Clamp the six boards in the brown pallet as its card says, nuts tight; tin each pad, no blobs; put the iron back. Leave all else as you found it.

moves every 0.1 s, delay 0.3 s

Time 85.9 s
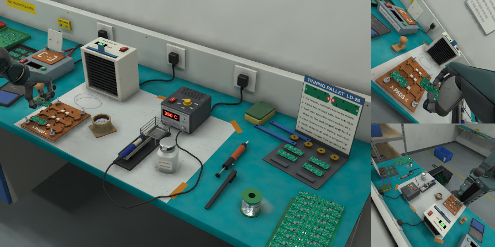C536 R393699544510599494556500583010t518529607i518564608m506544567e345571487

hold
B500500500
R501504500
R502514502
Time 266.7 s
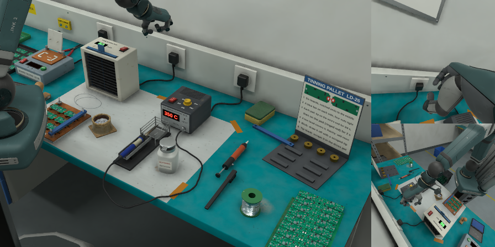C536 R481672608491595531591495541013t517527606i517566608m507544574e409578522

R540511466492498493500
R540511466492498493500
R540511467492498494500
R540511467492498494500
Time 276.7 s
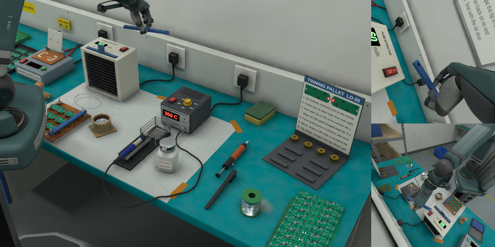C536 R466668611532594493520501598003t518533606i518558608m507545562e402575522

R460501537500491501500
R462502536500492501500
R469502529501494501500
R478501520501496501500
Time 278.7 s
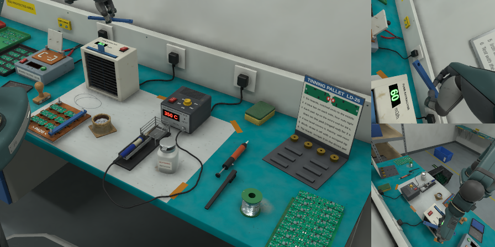C536 R435669628530595497509500600003t518533606i518558608m507545562e383580529

R500500499 B445500468
B442500464
B439500461
B436501458
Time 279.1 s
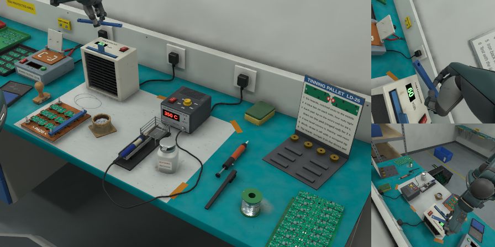C536 R426669619530595494519500598003t518533606i518558608m507545562e365580526

B434501454
R500499499 B432501452
B429502450
B428502448
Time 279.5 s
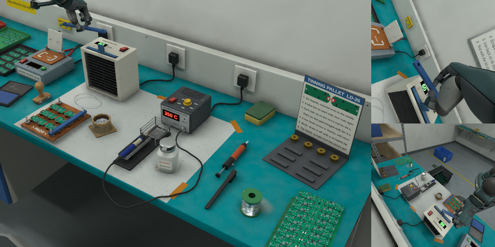C536 R414669610529595490531500595003t518533606i518558608m507545562e341580525

B427502449
B427503449
B427503447
B428503449
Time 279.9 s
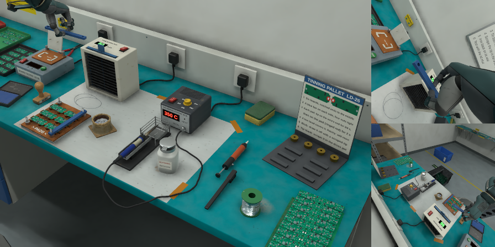C536 R399668600527595486545500589003t518533606i518558608m507545562e315580527

B428503451
B428503451
R500500500 B430503452
B432503453
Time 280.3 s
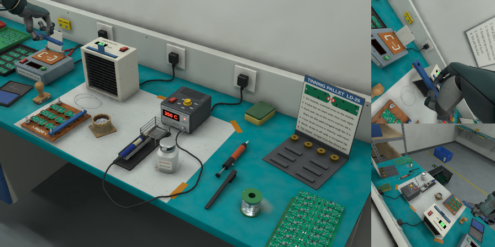C536 R384669592525595482558500581003t518533606i518558608m507545562e289580533

B435503456
B438503458
B440502460
B443502463
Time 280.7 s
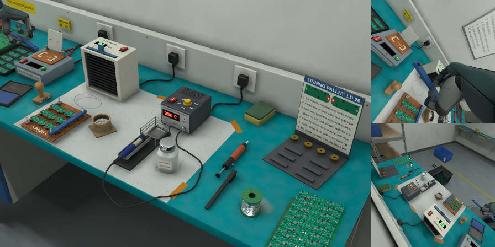C536 R368669587522595478569500572003t518533606i518558608m507545562e266580542

B448502464
B452502467
R501500499 B456502471
B460501474
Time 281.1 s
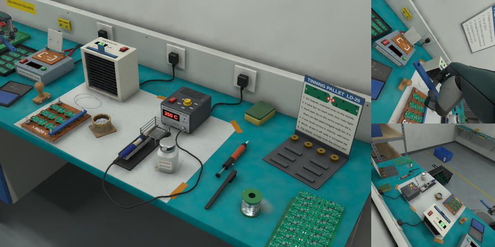C536 R354668585519595476577500563003t518533606i518558608m507545562e248580552

Rt502506498i502492496 B465501477
R500500500 B470501480
B475501483
R500500501 B480501488
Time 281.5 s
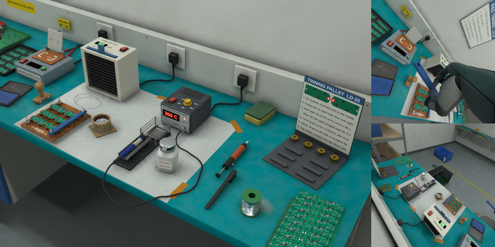C536 R344668584517595474582500557003t518533606i518558608m507545562e236580561

B486501491
B492501495
B497501497
hold
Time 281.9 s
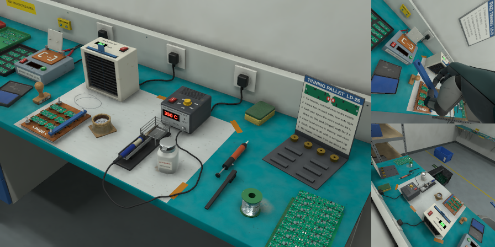C536 R339668585516595474585500553003t519533607i519558608m507545562e230580566

hold
B500500500
R503504498
R509513495500501500500
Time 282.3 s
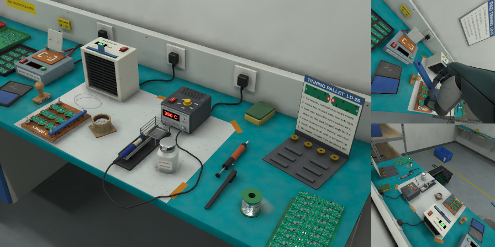C536 R339669585516595474585500553003t519533607i519558608m507545562e229580567

R516524490500502500500
R523534486500503500500
R527539484500503499500
R529541482499503499500
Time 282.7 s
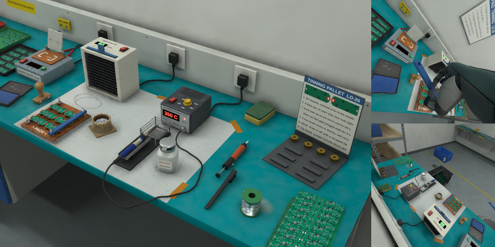C536 R343674583515595474586501552003t519533607i519558608m507545562e234583567

R529541482499503499500
R529542482500503499500
R527542483500503499500
R524543486
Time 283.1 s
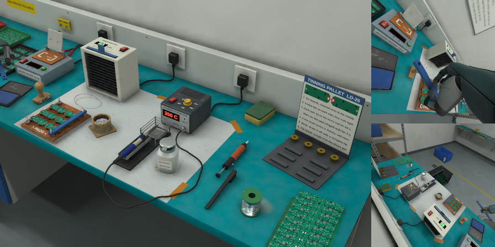C536 R355692576514595472588501548003t519533607i519558608m507545562e248596565

R518539489499501499500
R509532494
R502521498
R500509500
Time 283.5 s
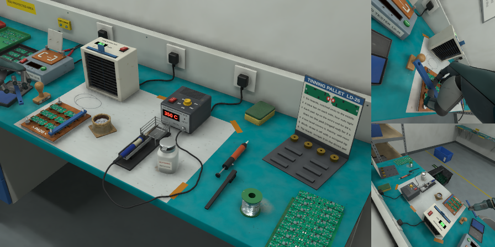C536 R366710569514595471589501545003t519533607i519558608m507545562e260611564

hold
hold
hold
hold
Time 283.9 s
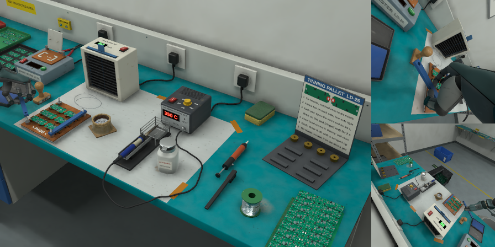C536 R366716569514595471590500545003t519533607i519558608m507545562e262615564

hold
R500499501
hold
hold
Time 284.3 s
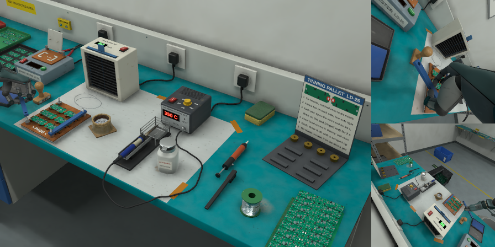C536 R366716569514595471589500545003t519533607i519558608m507545562e262615564

hold
hold
hold
hold
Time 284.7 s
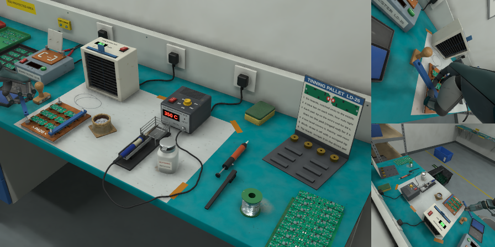C536 R366716569514595471589500545003t519533607i519558608m507545562e262615564

hold
hold
hold
hold
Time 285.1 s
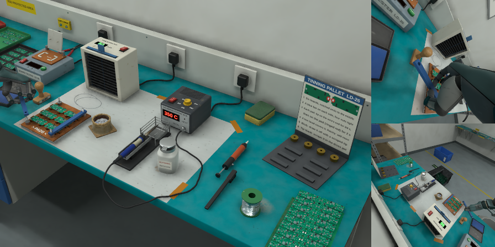C536 R366716569514595471589500545003t519533607i519558608m507545562e262615564

hold
hold
hold
hold
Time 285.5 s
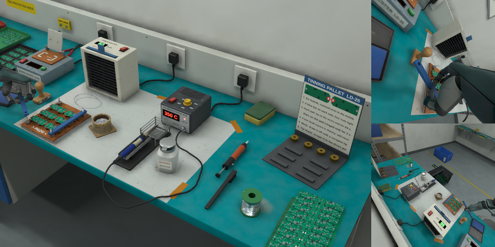C536 R366716569514595471589500545003t519533607i519558608m507545562e262615564

hold
hold
hold
hold
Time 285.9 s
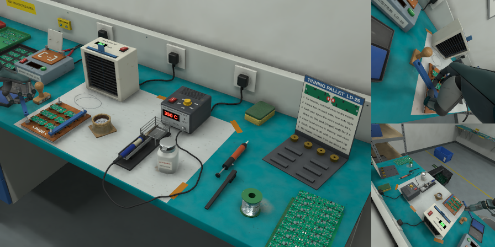C536 R366716569514595471589500545003t519533607i519558608m507545562e262615564

hold
hold
hold
hold
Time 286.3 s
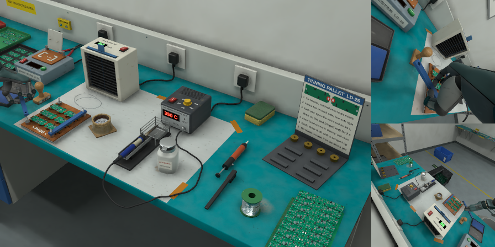C536 R366716569514595471589500545003t519533607i519558608m507545562e262615564

hold
hold
hold
hold
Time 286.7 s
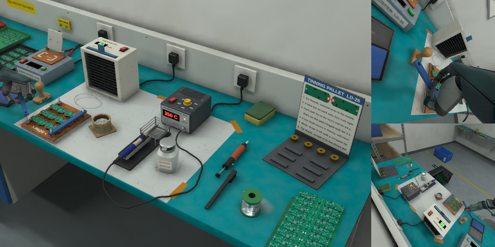C536 R366716569514595471589500545003t519533607i519558608m507545562e262615564

hold
hold
hold
hold
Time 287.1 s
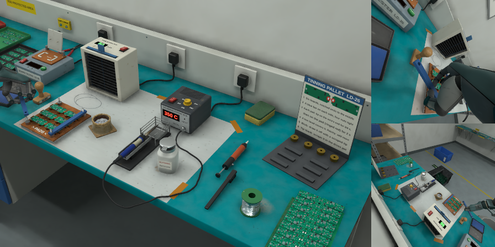C536 R366716569514595471589500545003t519533607i519558608m507545562e262615564

hold
hold
hold
hold
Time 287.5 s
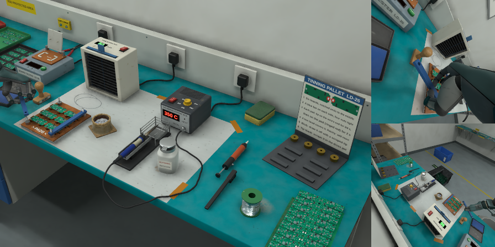C536 R366716569514595471589500545003t519533607i519558608m507545562e262615564

hold
hold
hold
hold
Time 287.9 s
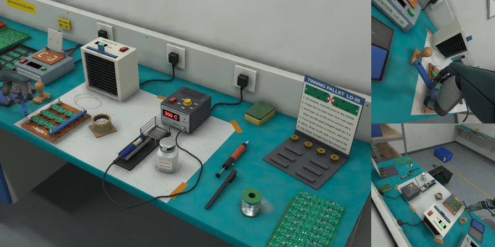C536 R366716569514595471589500545003t519533607i519558608m507545562e262615564

hold
hold
hold
hold
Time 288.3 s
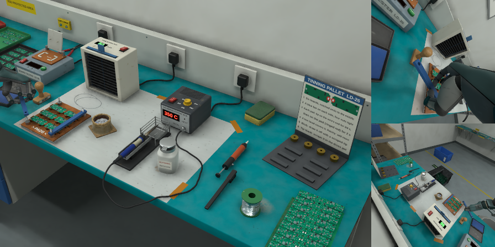C536 R366716569514595471589500545003t519533607i519558608m507545562e262615564

hold
hold
hold
hold
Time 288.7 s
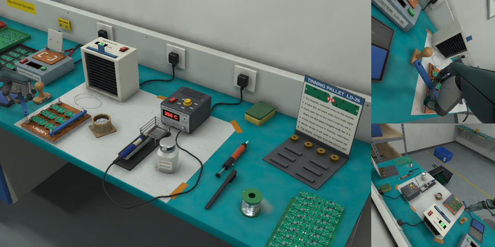C536 R366716569514595471589500545003t519533607i519558608m507545562e262615564

hold
hold
hold
hold
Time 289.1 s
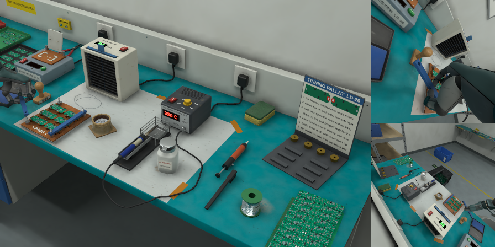C536 R366716569514595471589500545003t519533607i519558608m507545562e262615564

hold
hold
hold
hold
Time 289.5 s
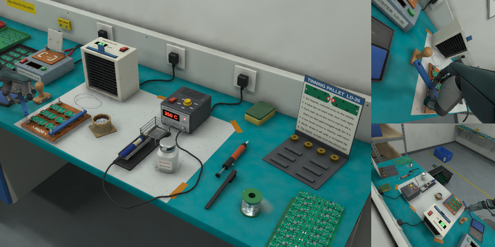C536 R366716569514595471589500545003t519533607i519558608m507545562e262615564

hold
hold
hold
hold
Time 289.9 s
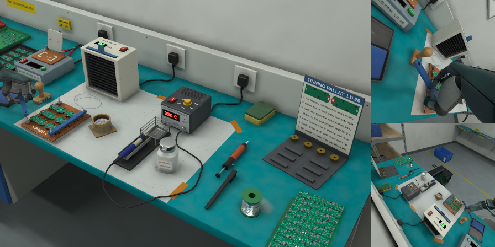C536 R366716569514595471589500545003t519533607i519558608m507545562e262615564

hold
hold
hold
hold
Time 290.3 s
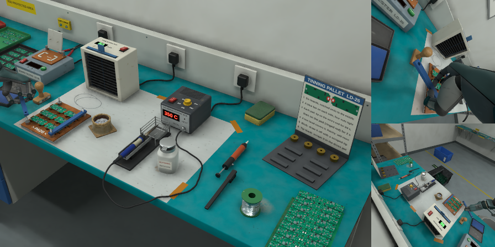C536 R366716569514595471589500545003t519533607i519558608m507545562e262615564

hold
hold
R499503500
R498506499
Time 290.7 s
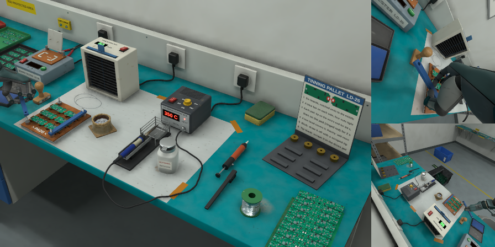C536 R366716569514595471589500545003t519533607i519558608m507545562e262615564

R498507499
R499506500
hold
hold
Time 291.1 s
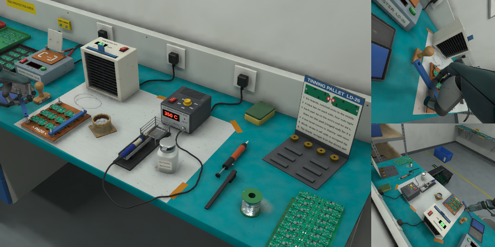C536 R366718569514595471589500545003t519533607i519558608m507545562e262616564

hold
hold
hold
hold
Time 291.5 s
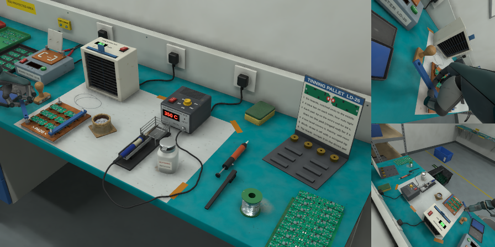C536 R366719569514595471589500545003t519533607i519558608m507545562e262616564

hold
hold
hold
hold
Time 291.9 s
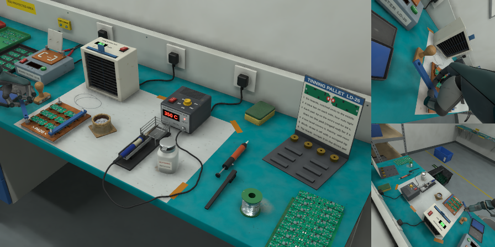C536 R366719569514595471589500545003t519533607i519558608m507545562e262616564

hold
hold
hold
hold
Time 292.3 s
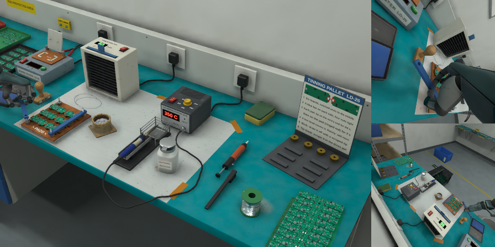C536 R366719569514595471589500545003t519533607i519558608m507545562e262616564

hold
hold
hold
hold
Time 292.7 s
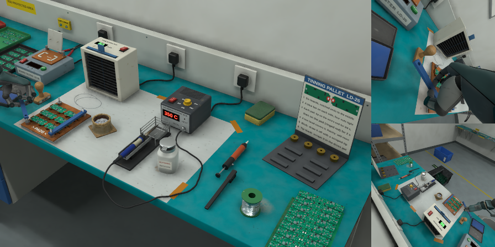C536 R366719569514595471589500545003t519533607i519558608m507545562e262616564

hold
hold
hold
hold
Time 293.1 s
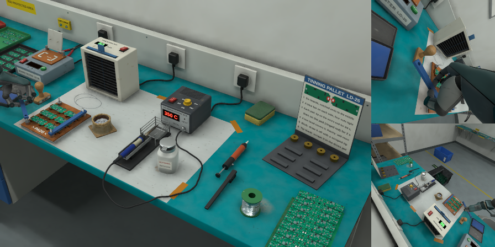C536 R366719569514595471589500545003t519533607i519558608m507545562e262616564

hold
hold
hold
hold
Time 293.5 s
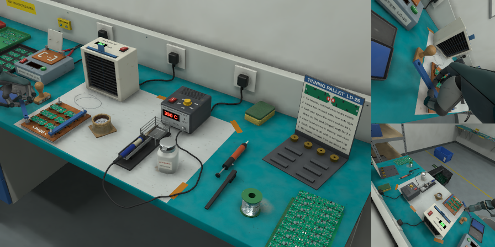C536 R366719569514595471589500545003t519533607i519558608m507545562e262616564

hold
hold
hold
hold
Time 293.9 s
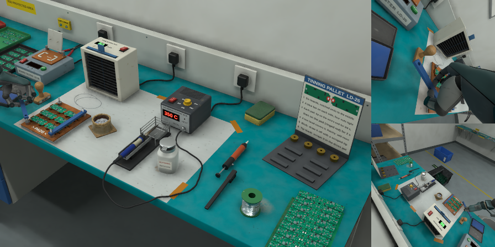C536 R366719569514595471589500545003t519533607i519558608m507545562e262616564

hold
hold
hold
hold
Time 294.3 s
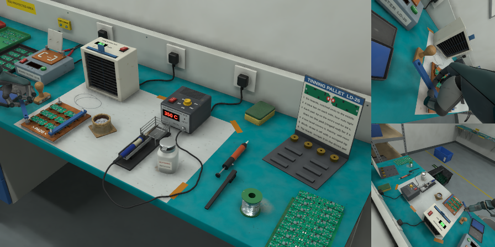C536 R366719569514595471589500545003t519533607i519558608m507545562e262616564

hold
hold
hold
hold
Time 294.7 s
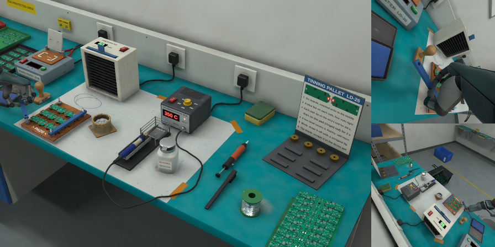C536 R366719569514595471589500545003t519533607i519558608m507545562e262616564

hold
hold
hold
hold
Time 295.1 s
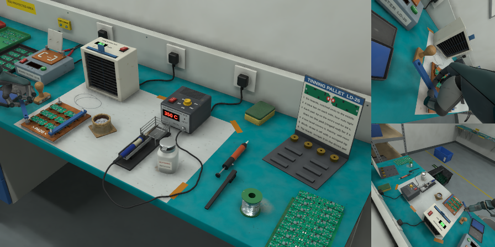C536 R366719569514595471589500545003t519533607i519558608m507545562e262616564

hold
hold
hold
hold
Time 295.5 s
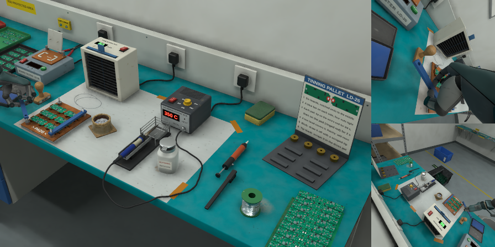C536 R366719569514595471589500545003t519533607i519558608m507545562e262616564

hold
R501499500503503501500
R503499501505507502500
R505499501507509503500
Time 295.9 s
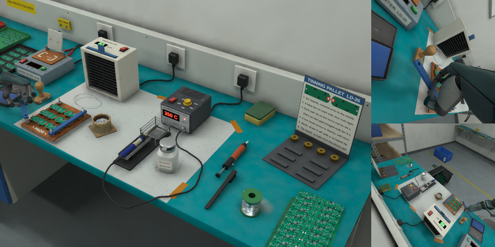C536 R366719569514595471589500545003t519533607i519558608m507545562e262616564

R505500501508510503500
R506499501508510502500
R506499501508510502500
R506500501508510502500
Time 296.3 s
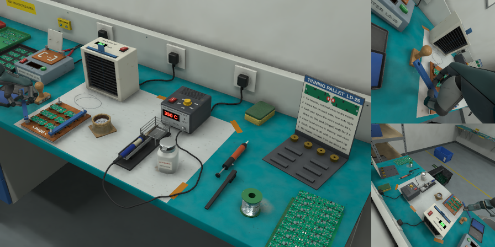C536 R367719570507598479594500533003t519533607i519558608m507545562e263618563

R506500501508511502500
R506499500508511501500
R506500500508511501500
R506500499508511500500
